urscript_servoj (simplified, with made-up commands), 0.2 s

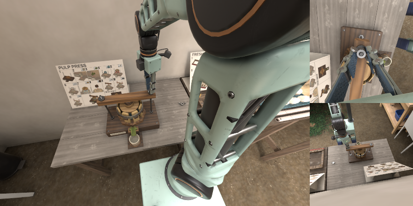R joints -47 5 -40 112 3 65 75, 412 65 273, 0 0 -100, -93 -38 0, 26. Torso joints 338. Base. Camera -5 121 669, 62 -12 -78, -19 -98 0
servoj([-0.8280, 0.0786, -0.6896, 1.9462, 0.0512, 1.1374, 1.3024])
rq_move(208)
set_torso([0.338])
set_base([0.000, 0.000, 0.0000])

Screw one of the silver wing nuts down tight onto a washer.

servoj([-0.8302, 0.0794, -0.6915, 1.9457, 0.0509, 1.1375, 1.3364])
rq_move(181)
